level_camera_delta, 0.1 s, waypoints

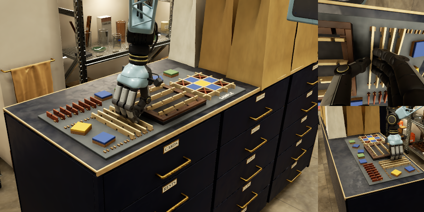R -74 539 1080, -9 99 -9, -68 -12 -72, 1, tips 0 -12 174, 30 12 177, 0 12 176, -30 12 177. Base. Camera 574, 1 42 91, 100 -2 0

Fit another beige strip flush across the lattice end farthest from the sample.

R500469500500500500499t500517492i500491496m500492497r500492497 B500500500
